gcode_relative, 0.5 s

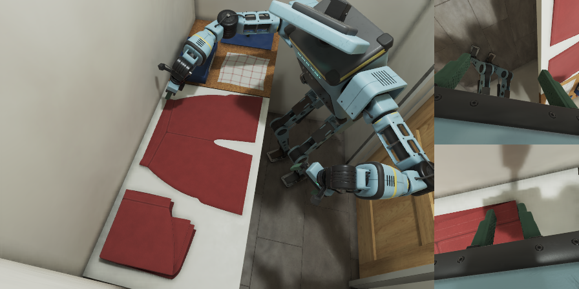R 735 -270 64, 36 -25 -90, -57 -82 0, 36. L 411 405 137, 9 -43 -90, 36 -83 43, 110. Base. Camera 876 654 1059, -21 -48 -85, -92 39 0

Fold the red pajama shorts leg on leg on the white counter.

T2 G91 G1 X23.6 Y-107.5 Z-19.7 A-13.7 B-0.8 C-6.6 S110.0
